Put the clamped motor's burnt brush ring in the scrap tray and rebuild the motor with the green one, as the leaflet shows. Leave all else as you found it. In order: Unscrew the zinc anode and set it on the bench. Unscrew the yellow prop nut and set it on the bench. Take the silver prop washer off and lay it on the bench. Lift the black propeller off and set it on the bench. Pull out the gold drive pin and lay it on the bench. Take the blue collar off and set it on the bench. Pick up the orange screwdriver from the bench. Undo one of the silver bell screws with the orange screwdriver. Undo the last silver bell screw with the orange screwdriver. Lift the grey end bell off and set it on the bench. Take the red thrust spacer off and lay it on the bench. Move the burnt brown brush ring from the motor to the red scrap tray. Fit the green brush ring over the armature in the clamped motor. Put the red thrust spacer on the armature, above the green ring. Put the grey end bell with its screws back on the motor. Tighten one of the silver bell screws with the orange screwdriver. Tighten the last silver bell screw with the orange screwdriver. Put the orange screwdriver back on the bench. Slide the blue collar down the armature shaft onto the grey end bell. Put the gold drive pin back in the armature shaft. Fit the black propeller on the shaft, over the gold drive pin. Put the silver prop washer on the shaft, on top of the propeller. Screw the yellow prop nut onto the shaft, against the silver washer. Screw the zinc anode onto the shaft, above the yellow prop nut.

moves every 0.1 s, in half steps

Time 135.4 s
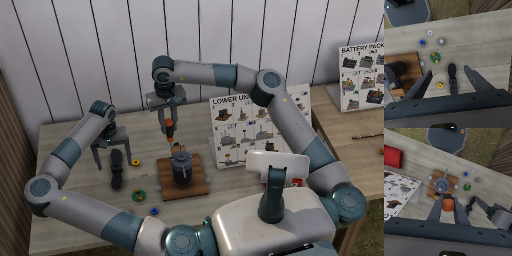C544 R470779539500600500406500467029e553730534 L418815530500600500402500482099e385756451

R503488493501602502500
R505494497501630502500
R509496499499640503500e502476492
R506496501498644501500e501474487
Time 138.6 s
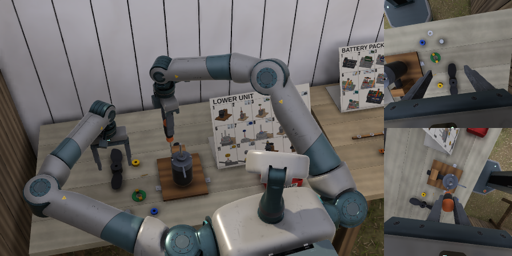C544 R470780539500600500537500407029e550700512 L418815530500600500402500482099e385756451

hold
hold
hold
R502504496500454500500
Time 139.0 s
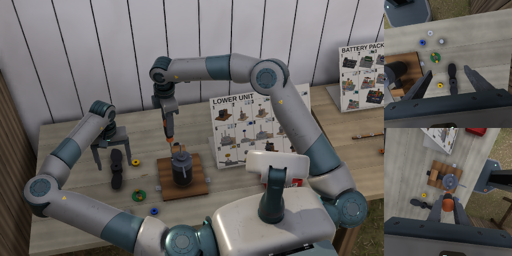C544 R470780539500600500536500407029e550700511 L418815530500600500402500482099e385756451

R503504493500406500500
R505504497498368501500
R507504496498358501500e514536544
R506504501496356500500e511542543
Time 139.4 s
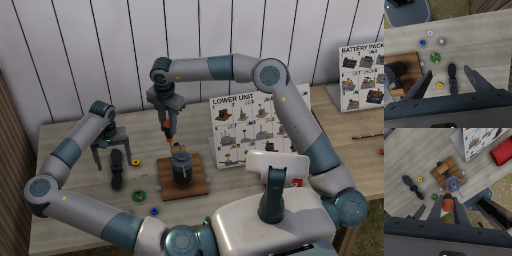C544 R470780538500600501588500452029e552704516 L418815530500600500402500482099e385756451

R503504498497354499500
R503504498497354499500
R506504498498354501500
R506504498498354501500
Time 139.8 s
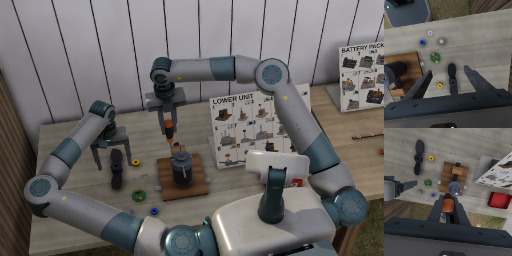C544 R470780538501600501594499533029e554709522 L417815529500600500402500482099e385756451

R506504498498354501500
R503504501497354499500
R503504501497354499500
R503504501497354499500e497542525
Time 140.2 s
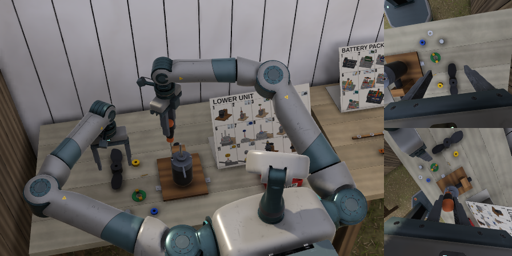C544 R470780538501600501539499592029e555716527 L418815530500600500402500482099e385756451

R504504500498354501500
R504504500498354501500
R504504500498354501500
R501504502497354499500
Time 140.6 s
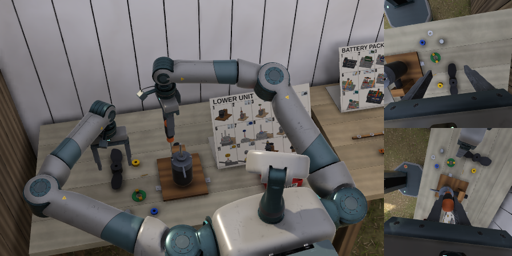C544 R470780539500600501458499591029e555721530 L418815530500600500402500482099e385756451

R501504502497354499500
R501504502497354499500
R503504501498354501500e491532513
R502504499498354501500
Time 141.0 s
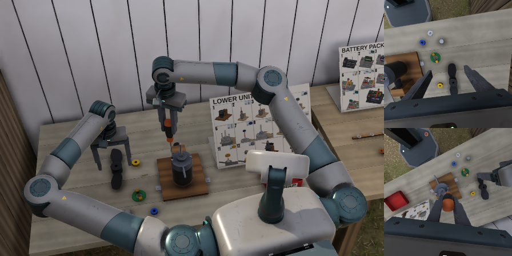C544 R470780539500600501404500529029e554726533 L418815530500600500402500482099e385756451

R502504499498354501500
R502504496500354500500
R502504496500362500500
R502504496500402500500
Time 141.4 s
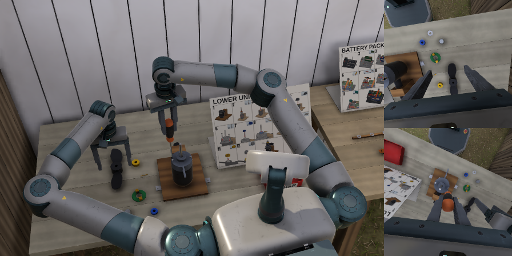C544 R470780539500600501413500451029e554730534 L418815530500600500402500482099e385756451

R500504500497446499500
hold
hold
hold
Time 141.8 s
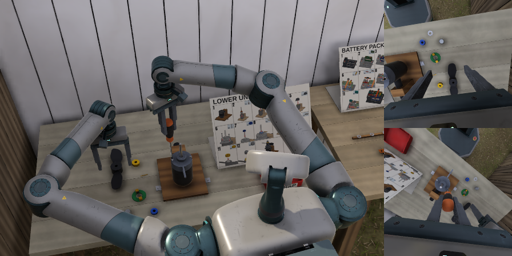C544 R470780539501600500421501439029e553731534 L418815530500600500402500482099e385756451

R503504498
R503494498
R504476495
R509466492499514503500
R511466488499540503500
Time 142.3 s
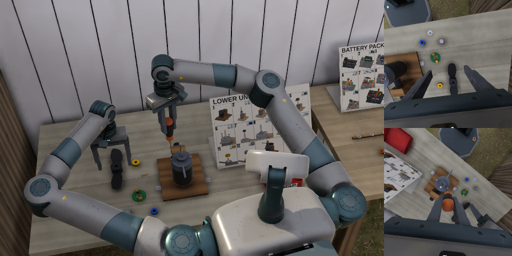C544 R470778539500600500421500439029e553730534 L417815530500600500402500482099e385756451

R517478482501572502500
R518490476500598500500e514476496
R522496474500616500500e519454488
R525498472498630501500e525442484
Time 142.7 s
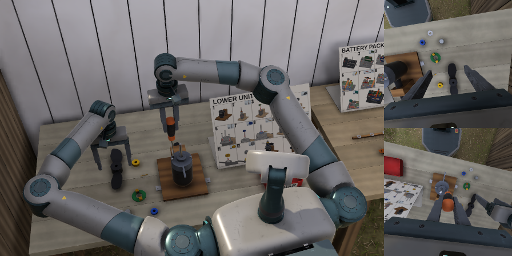C544 R472775536500600500401500484029e556725533 L418815530500600500402500482099e385756451

R528498473498638501500e530444483
R530496476498642501500e526452486
R531496485498642501500e527458487
R532498491498642501500e527460487
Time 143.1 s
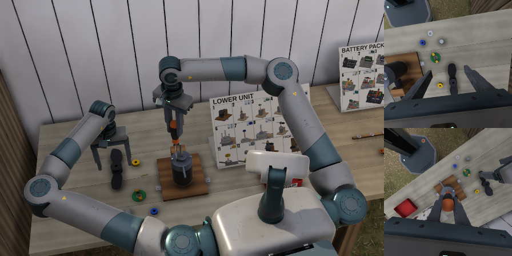C544 R476775532500600500420500560029e562715530 L418815529500600500402500482099e385756451

R535498499498642501500e529460486
R536498501500642500500e530458483
R535496503500642500500e526456478
R533498507500642500500e521458477
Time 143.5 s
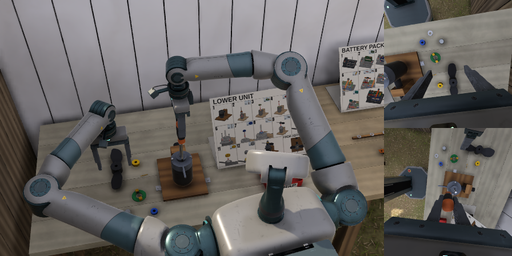C544 R482775532500600500490500599029e567708527 L418815530500600500402500482099e385756451

R529498515500642500500e516460473
R526498522498642501500e508462471
R519500526500640500500e502474477
R516500528500638500500
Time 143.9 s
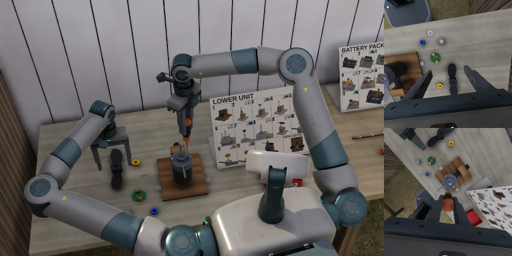C544 R486775535500600499566501575029e571701523 L418815530500600500402500482099e385756451

R514500529500630500500
R512500526500616500500
R508498521502596499500
R509498513502574499500
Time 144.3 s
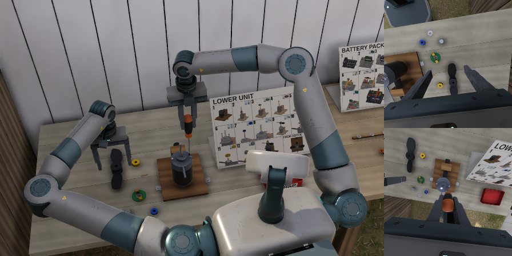C544 R487776540500600499599500515029e570697519 L418815530500600500402500482099e385756451

R505498508502550499500
R506498506500528500500
R504498502
hold
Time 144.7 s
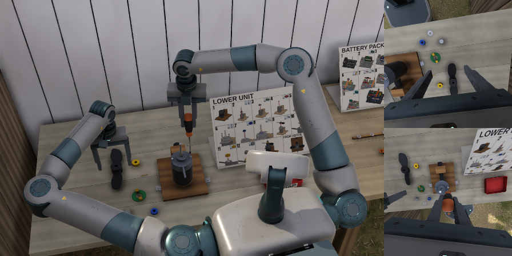C544 R488776542500600500600500493029e569696518 L418815530500600500402500482099e385756451

hold
hold
R502510496
R504522495
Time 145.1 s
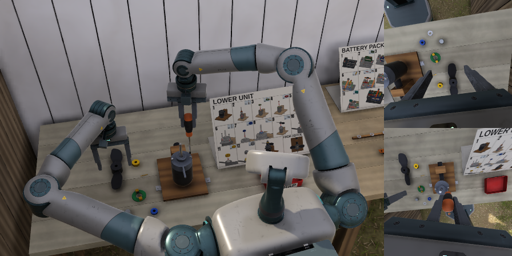C544 R487776542500600500600500492029e569696518 L418815530500600500402500482099e385756451

R505528497
R503526498
R502516499
hold
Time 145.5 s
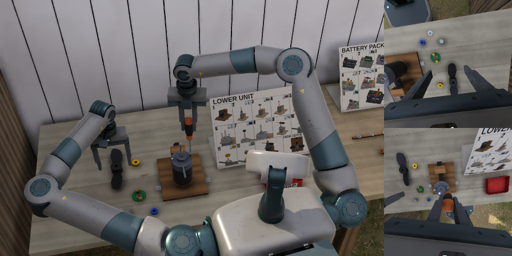C544 R488781542500600500600500492029e569697519 L418815530500600500402500482099e385756451

hold
R504504500498454501500
R506504498498408501500e512530533
R506504498498370501500
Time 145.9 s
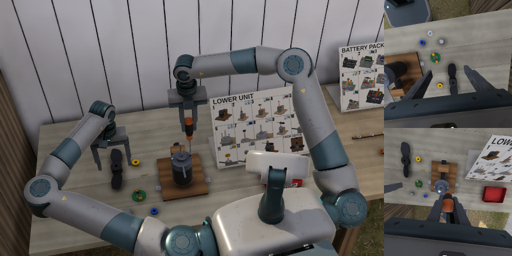C544 R488781542500600500598500522029e570699521 L417815529500600500402500482099e385756451

R506504498498360501500
R504504500498356501500
R504504500498356501500
R504504500498354501500e508554542
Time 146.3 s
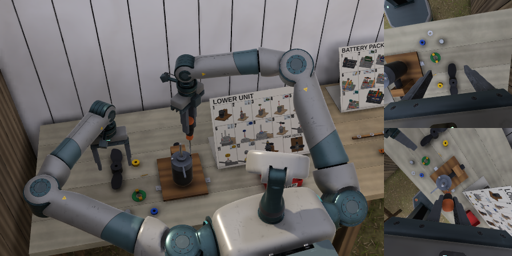C544 R488781542500600500551499586029e572706528 L418815530500600500402500482099e385756451

R504504500498354501500
R503504501498354501500
R503504501498356501500
R503504501498356501500e499550532
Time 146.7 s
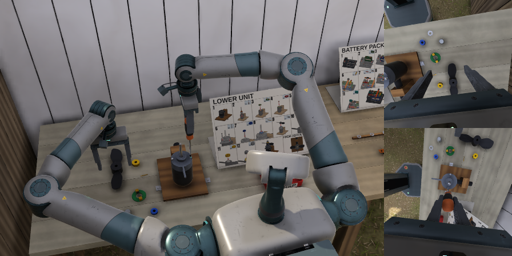C544 R488781542500600501470500595029e573713533 L418815529500600500402500482099e385756451

R503504501498356501500
R503504501498354501500
R502504499498354501500
R502504499498354501500e492546521
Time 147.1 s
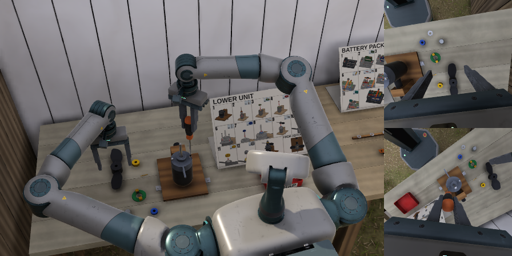C544 R488780542500600500409500542029e573720537 L418815530500600500402500482099e385756451

R501504497500354500500
R500504496500356500500
R500504496500356500500
R502504499498356501500
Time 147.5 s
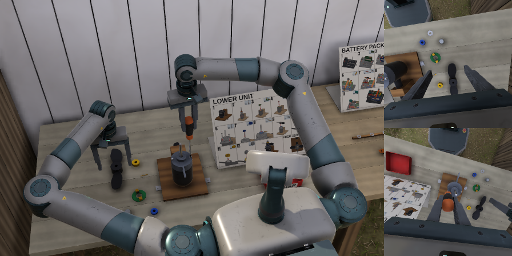C544 R488780542500600501408501462029e572726540 L418815529500600500402500482099e385756451

R503504498498354501500e491538515
R503504498498354501500
R503504498498364501500
R501496494500416500500
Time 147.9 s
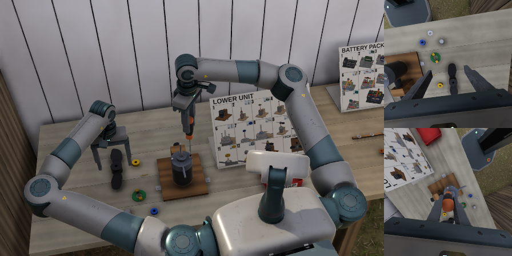C544 R488780542499600500456500410029e571731542 L418815530500600500402500482099e385756451

R499488498499482498500
R502488496500554500500
R504488500498604501500e501474490
R507494500498632501500
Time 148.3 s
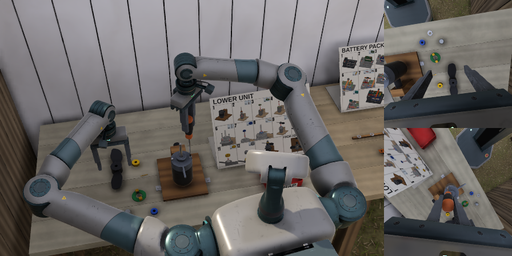C544 R487779542500600500438500421029e571730541 L417815530500600500402500482099e385756451

R506496501498642501500
R506496501498644501500
R503498498500644500500
R505496497500644500500e502464485
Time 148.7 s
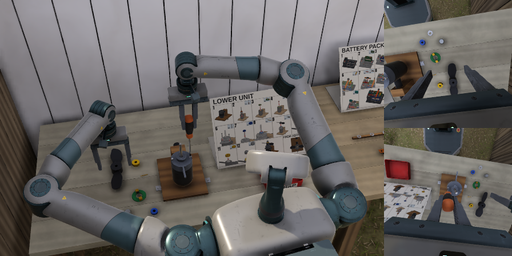C544 R488779543500600500400500493029e572725540 L418815530500600500402500482099e385756451

R504498495500644500500
R505496497500644500500
R505498497500644500500
R503498498500644500500e500462478
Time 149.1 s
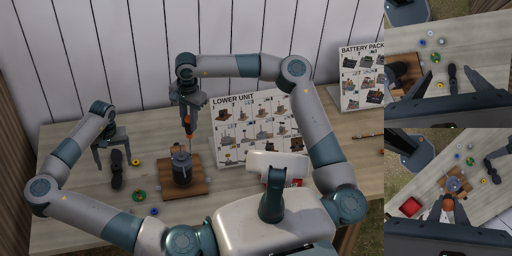C544 R488779542500600500428500569029e573719537 L418815530500600500402500482099e385756451

R503498498500644500500
R502496496500644500500
R506496494501644502500
R504496495501644502500e495458470
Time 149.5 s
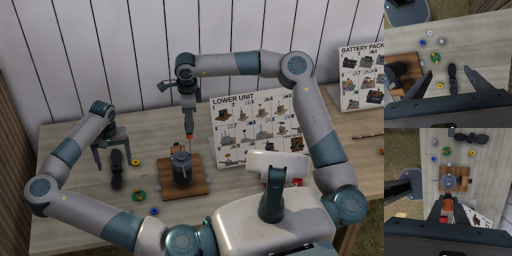C544 R488779542500600500502500600029e573712532 L418815530500600500402500482099e385756451

R503498498500644500500
R501496497500644500500
R501496497500644500500e484458460
R501496497500644500500
